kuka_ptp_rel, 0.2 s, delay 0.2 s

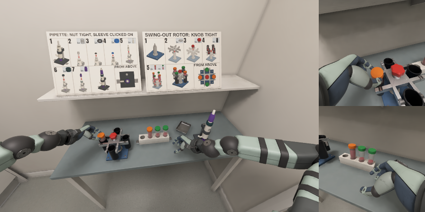R joints 125 71 40 132 21 22 -20, 461 -174 92, 11 64 -76, 98 -18 -1, 27, tips 12 12 105, 13 66 105, 5 36 62, -8 34 55. L joints 125 61 48 103 24 -6 -24, 571 218 156, 6 -63 -77, -100 -8 0, 17, tips 14 -20 104, 12 -61 105, 5 -37 53, -8 -36 47. Torso joints 642. Base. Head -12 35. Camera 140 -18 612, 80 -17 -58, -21 -98 0

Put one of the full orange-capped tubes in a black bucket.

R: GRIP(27.2)
L: PTP_REL {A1 0.15, A2 0.09, A3 0.01, A4 0.13, A5 0.13, A6 0.01, A7 0.03}
L: GRIP(2.6)
